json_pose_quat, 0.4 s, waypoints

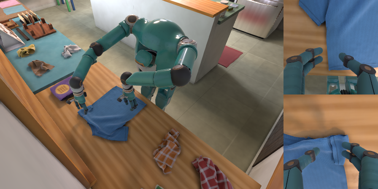R 615 -110 849, 11 1 -99, 0 -100 -1, 51, tips 0 -35 146, 12 33 146, -12 33 147. L 397 125 912, 0 0 -100, -2 -100 0, 37, tips 0 28 146, 12 -26 147, -12 -26 147. Base. Camera 806 661 1761, -46 -48 -74, -72 70 0
{"right": {"position": [0.615, -0.110, 0.849], "rotation": [0.004, -0.999, 0.002, -0.053], "gripper": 0.051, "thumb": [0.000, -0.035, 0.146], "index": [0.012, 0.033, 0.146], "middle": [-0.012, 0.033, 0.147]}, "left": {"position": [0.397, 0.125, 0.912], "rotation": [0.001, 1.000, -0.009, -0.001], "gripper": 0.037, "thumb": [0.000, 0.028, 0.146], "index": [0.012, -0.026, 0.147], "middle": [-0.012, -0.026, 0.147]}, "base": [0.000, 0.000, 0.000]}

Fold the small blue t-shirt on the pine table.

{"right": {"position": [0.614, -0.116, 0.849], "rotation": [0.004, -0.999, -0.007, -0.049], "gripper": 0.041, "thumb": [0.000, -0.029, 0.146], "index": [0.012, 0.028, 0.146], "middle": [-0.012, 0.028, 0.147]}, "left": {"position": [0.385, 0.080, 0.911], "rotation": [0.001, 1.000, -0.004, -0.001], "gripper": 0.036, "thumb": [0.000, 0.027, 0.146]}}
